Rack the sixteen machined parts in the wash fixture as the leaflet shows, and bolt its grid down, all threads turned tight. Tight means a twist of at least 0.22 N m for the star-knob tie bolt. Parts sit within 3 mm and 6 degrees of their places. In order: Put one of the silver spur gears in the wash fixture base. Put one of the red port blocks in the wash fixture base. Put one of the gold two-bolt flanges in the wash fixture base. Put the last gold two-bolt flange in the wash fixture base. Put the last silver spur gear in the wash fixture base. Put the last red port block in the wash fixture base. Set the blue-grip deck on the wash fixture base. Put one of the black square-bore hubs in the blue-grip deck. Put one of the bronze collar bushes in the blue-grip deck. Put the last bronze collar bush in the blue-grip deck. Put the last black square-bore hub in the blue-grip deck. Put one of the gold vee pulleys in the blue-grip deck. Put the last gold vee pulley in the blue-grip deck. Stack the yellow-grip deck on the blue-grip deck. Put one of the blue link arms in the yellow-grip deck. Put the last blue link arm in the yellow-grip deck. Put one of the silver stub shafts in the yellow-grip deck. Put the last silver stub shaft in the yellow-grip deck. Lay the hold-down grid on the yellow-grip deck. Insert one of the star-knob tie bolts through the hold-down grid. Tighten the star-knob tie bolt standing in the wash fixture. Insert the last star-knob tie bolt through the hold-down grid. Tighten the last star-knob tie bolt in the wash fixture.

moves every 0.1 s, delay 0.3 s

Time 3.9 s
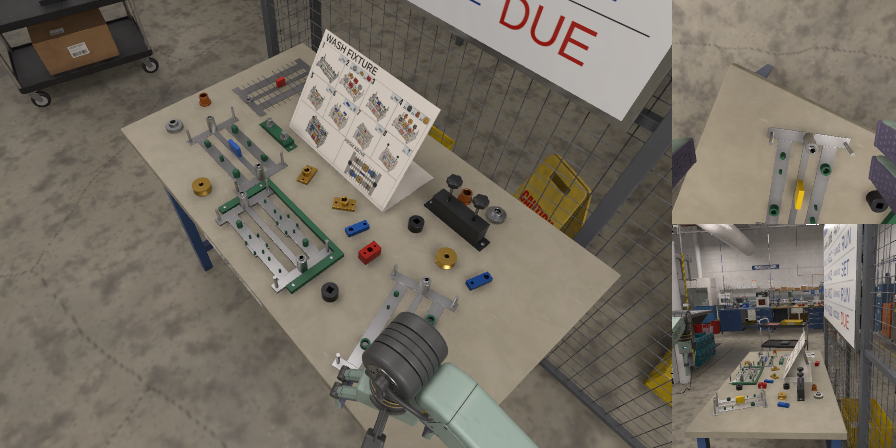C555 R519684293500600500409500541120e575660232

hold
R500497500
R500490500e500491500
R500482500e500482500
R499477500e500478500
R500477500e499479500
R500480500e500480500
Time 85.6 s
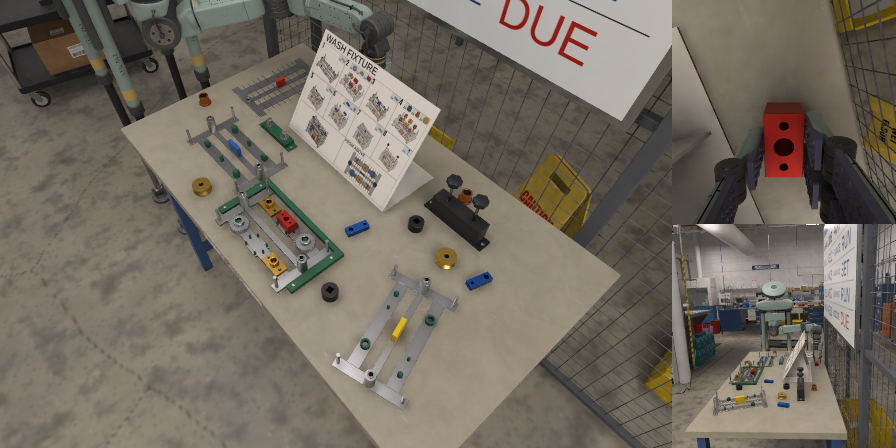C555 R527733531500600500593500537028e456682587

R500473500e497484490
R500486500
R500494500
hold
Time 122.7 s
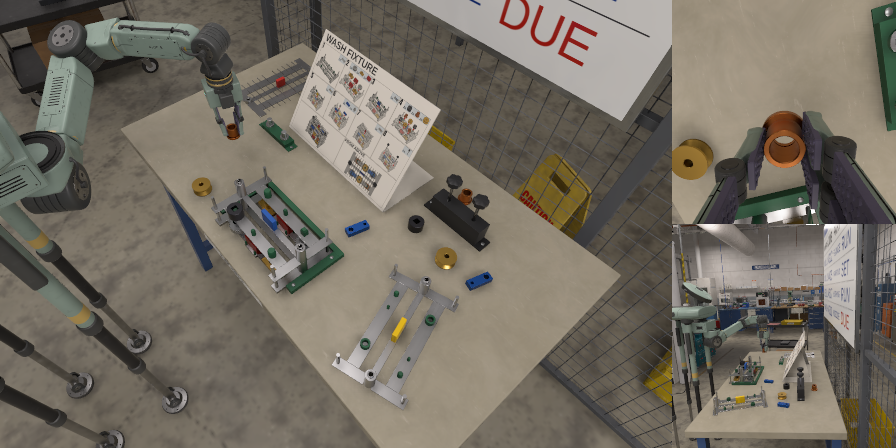C555 R432713478499600500591500540027e343667499

R530490448e550501490
R529495449
R529502450
R523510460
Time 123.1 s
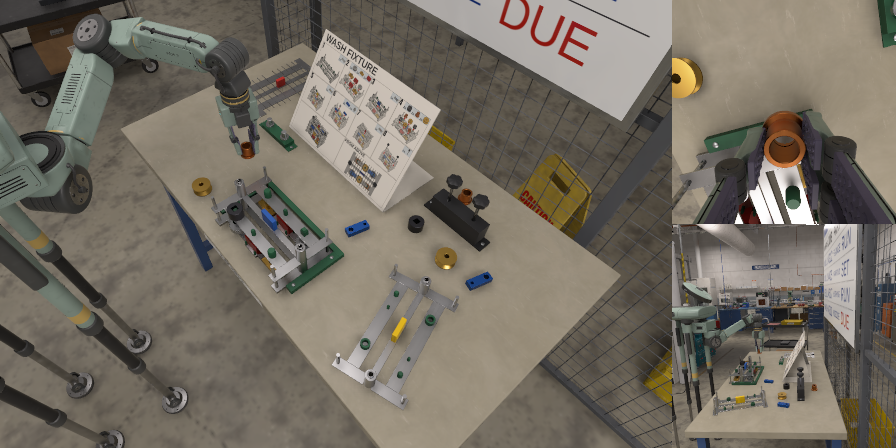C555 R445708455499600500591500540027e362660495

R513520477e519504493
R506521490
R501511498
hold
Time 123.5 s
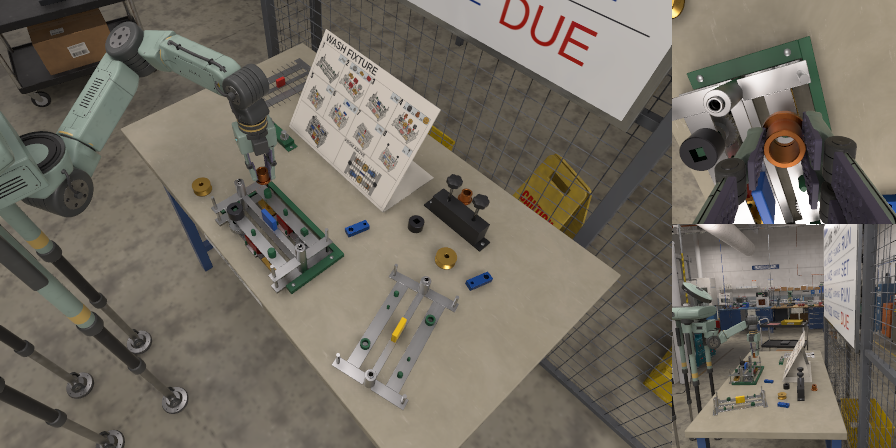C555 R456710436499600500592501540027e382661488

hold
hold
R501501501
R501503500
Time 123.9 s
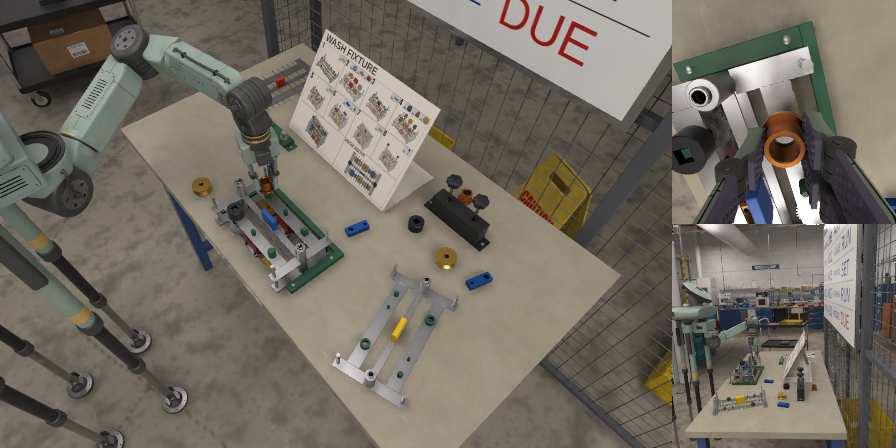C555 R457715434500600500591500540027e384663488

R500504500
R500505500
R500505500
R500506500
R499506500
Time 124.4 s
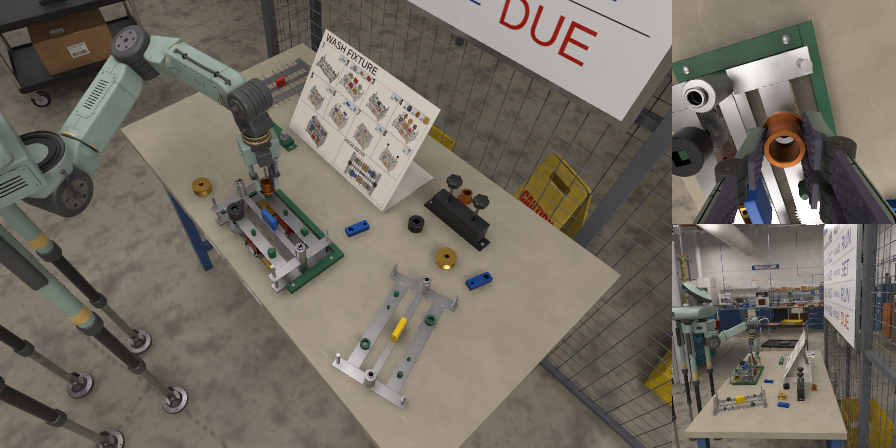C555 R457716435500600500591500540027e385664488

R500505500
R500505500
R500505500
R500505500
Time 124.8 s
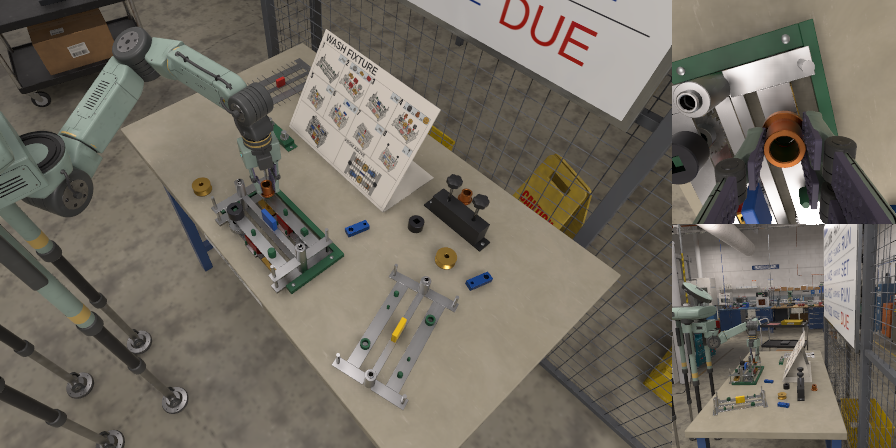C555 R457718435500600500591500540027e385665489

R500505500
R500505500
R500503500
R500501500
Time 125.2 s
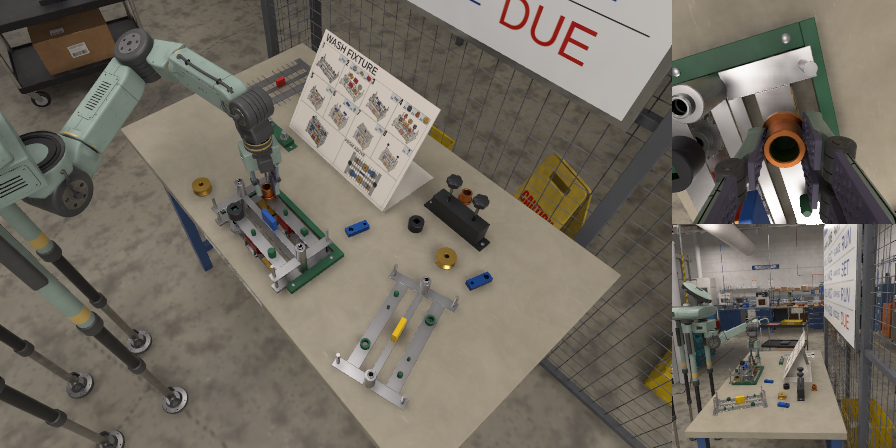C555 R457721435500600500591500540027e385666489

hold
hold
R500501500500500500525
hold
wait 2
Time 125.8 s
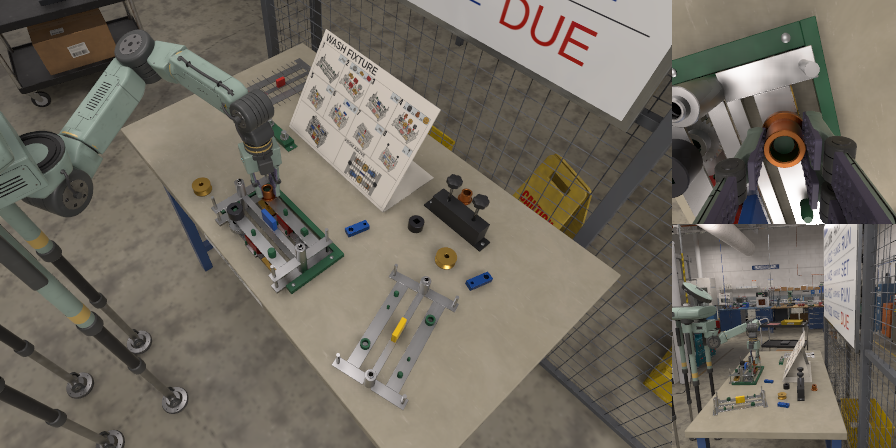C555 R457722435500600500591500540027e385667489

hold
hold
R501495501e498495499
R502480503e498490497
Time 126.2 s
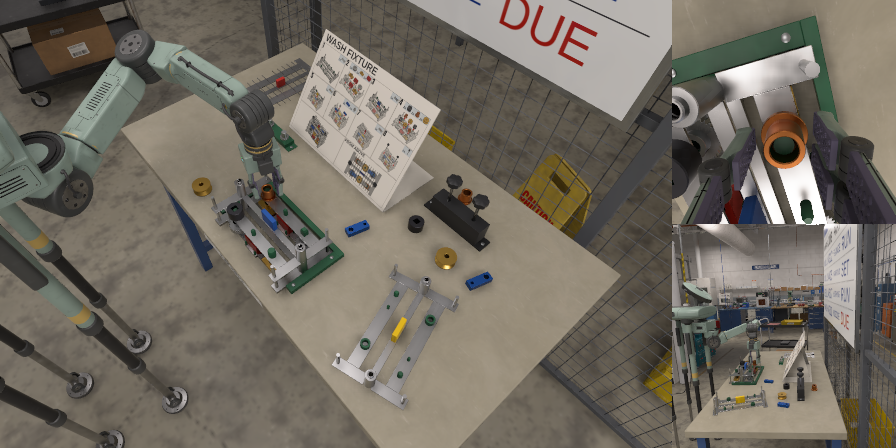C555 R457722435500600500591500540048e385667489

R509468510e499487495
R522467526e505490493
R534469539e510494492
R539473545e515497490
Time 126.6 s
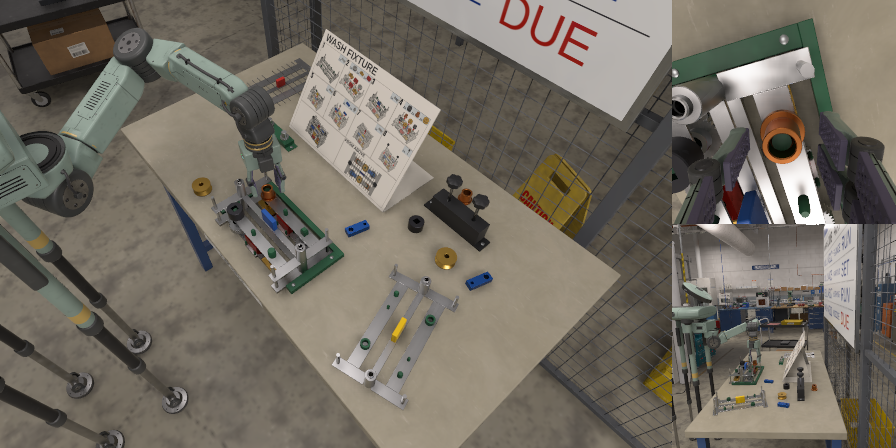C555 R457718435500600500591500541052e385665489

R536478543e517498488
R530484535e516498488
R521489524
R510495512
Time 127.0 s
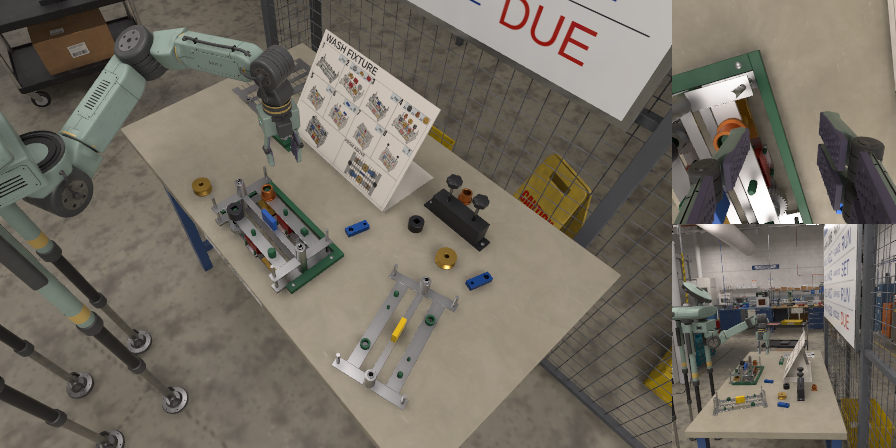C555 R470705450499600499591501540052e389662485

hold
hold
R500500500
hold
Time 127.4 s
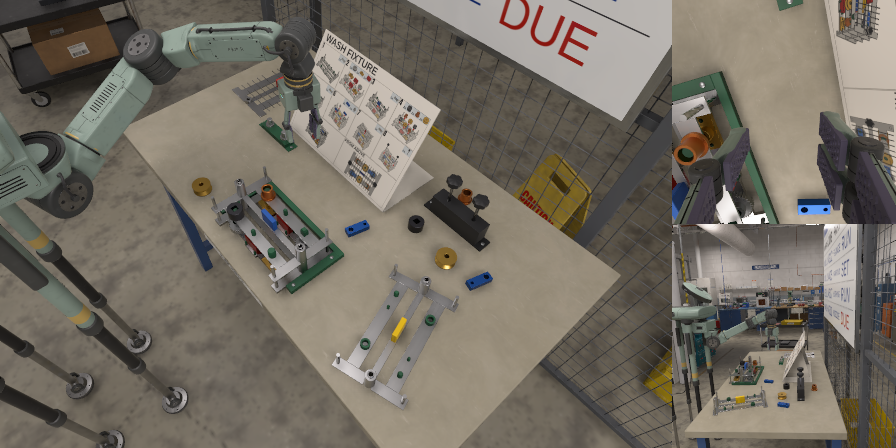C555 R479699461499600499591501540052e394661481

B501498500
B501494500
B502491500
B503488500
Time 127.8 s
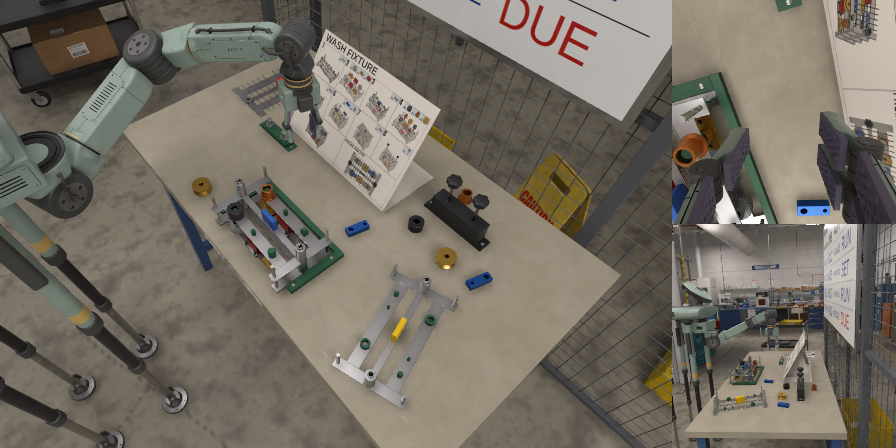C555 R479700461500600500591500540052e394661481

B504485500
B505482500
B506480500
B506477500
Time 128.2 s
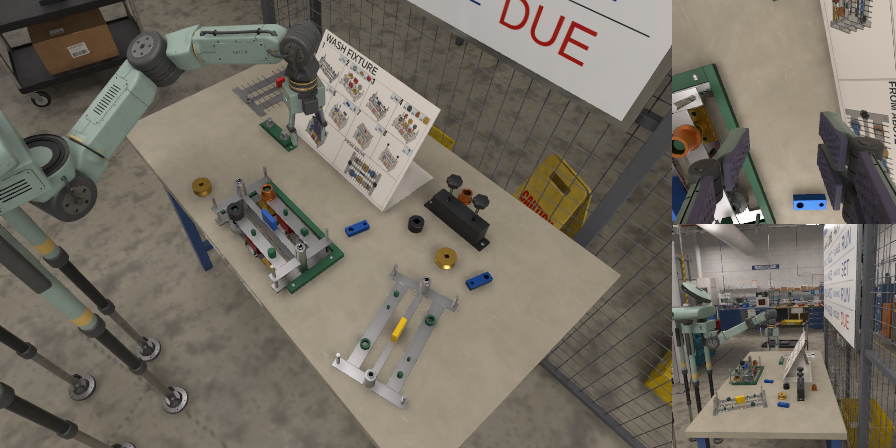C555 R483700458500600500591500540052e397661479

B507474500
B507472500
B508469500
B509467500
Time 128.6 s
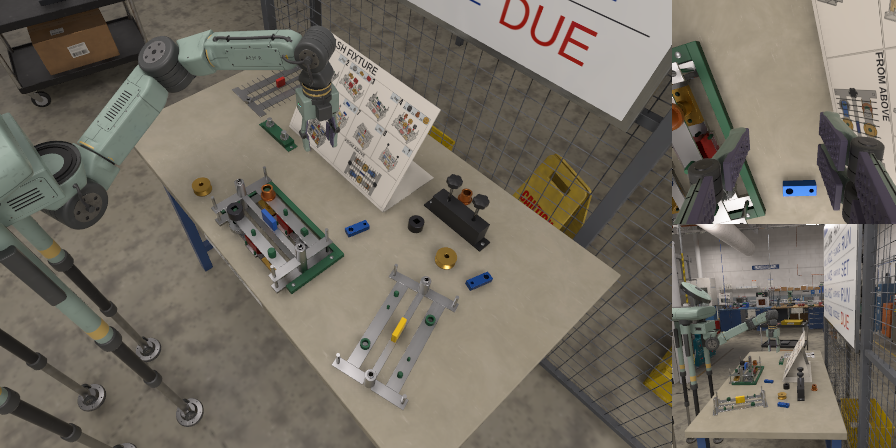C555 R491700453500600500591500540052e405661474

B510465500
B510463500
B510461500
B510460500
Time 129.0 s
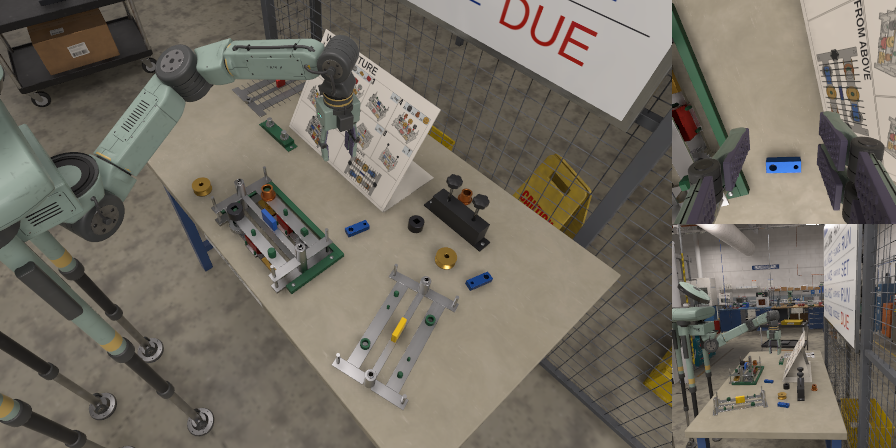C555 R503700444500600500591500540052e416661466

B511459500
B511458500
B511457500
B512456500
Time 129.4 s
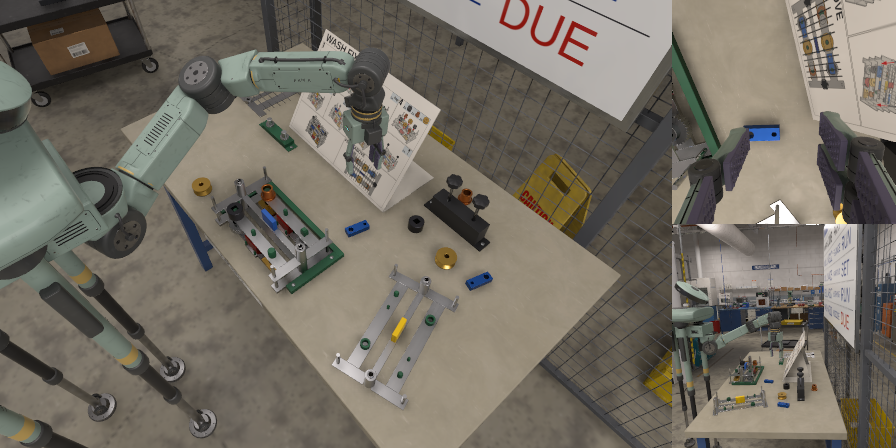C555 R517700434500600500591500540052e431661456

B512456500
B512456500
B512455500
B512455500
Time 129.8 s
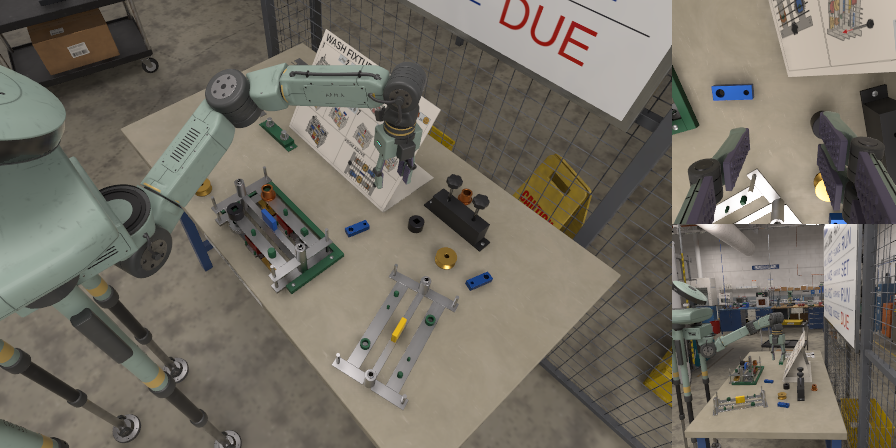C555 R534700423500600500591500540052e447661445

B511455500
B511458500
B511458500
B511459500
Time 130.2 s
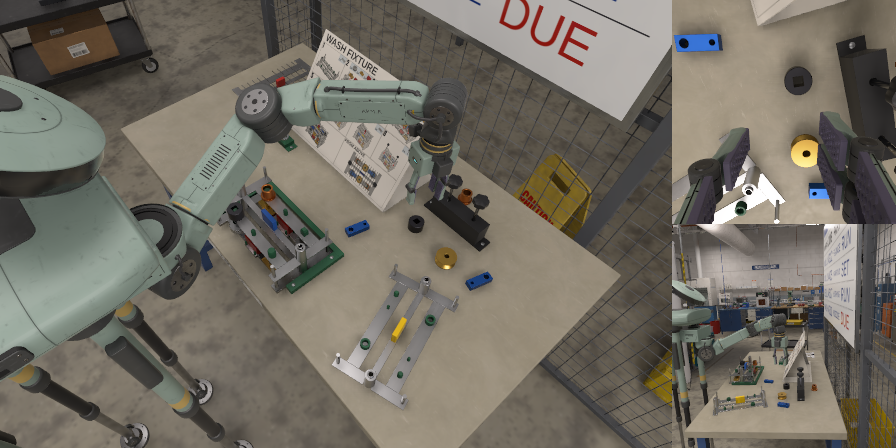C555 R551700411500600500591500540052e464661433

B511460500
B510463500
B509464500
B509466500
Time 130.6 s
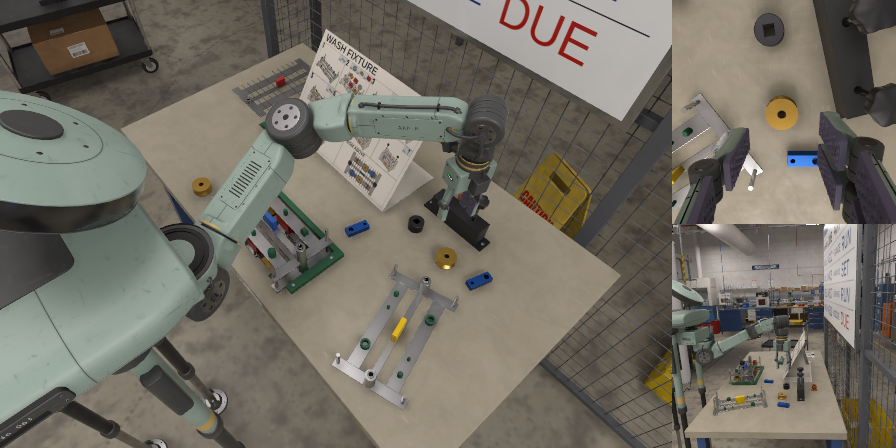C555 R566700400500600500591500540052e480661422

B509467500
B508471500
B507473500
B506475500
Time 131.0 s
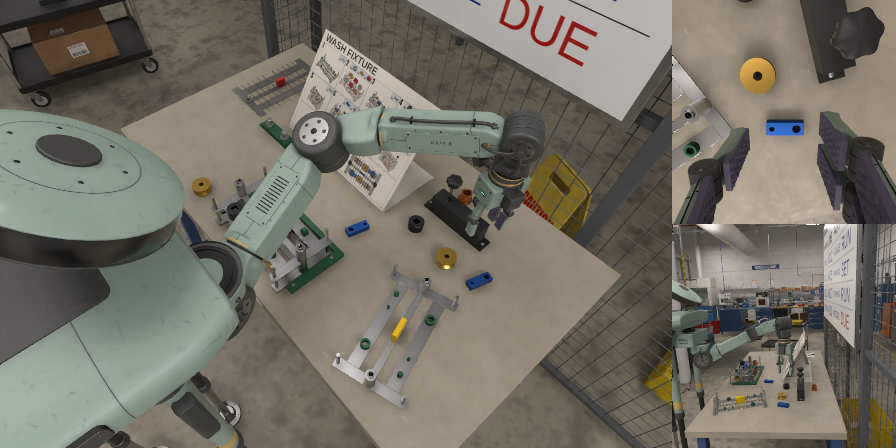C555 R580700391500600500591500540052e493661412

B506478500
B505481500
B504484500
B504486500
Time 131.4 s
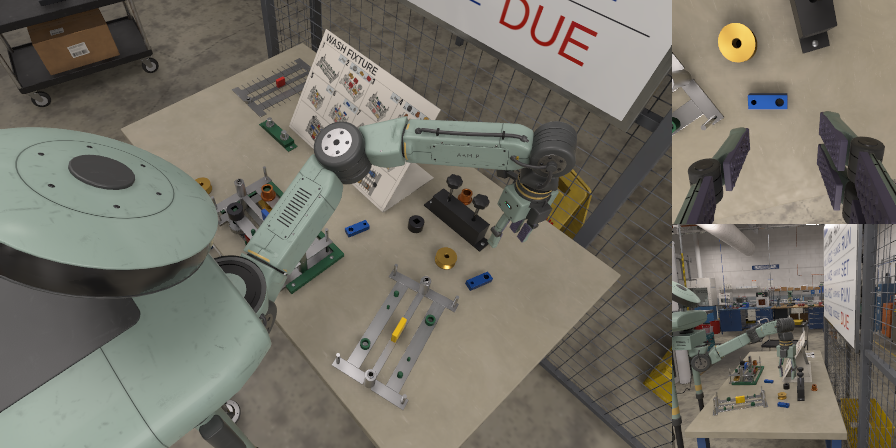C555 R590700384500600500591500540052e504661405

B503489500
B502492500
hold
B500499500
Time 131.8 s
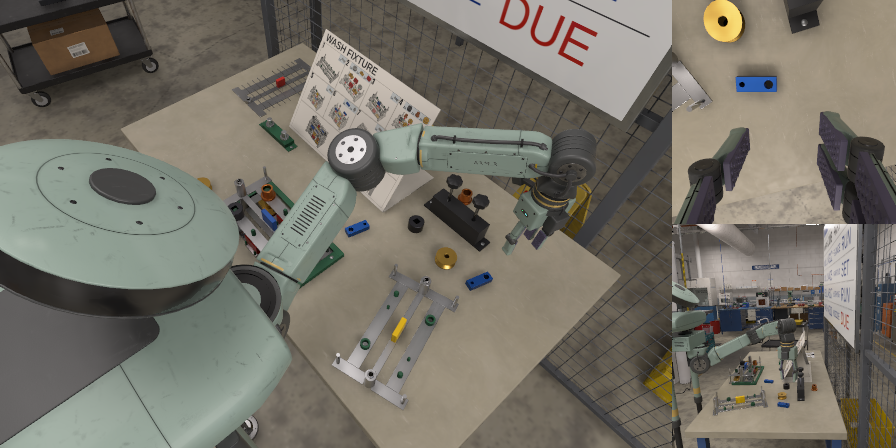C555 R596700379500600500591500540052e510661400

hold
hold
R497500517
R494500537
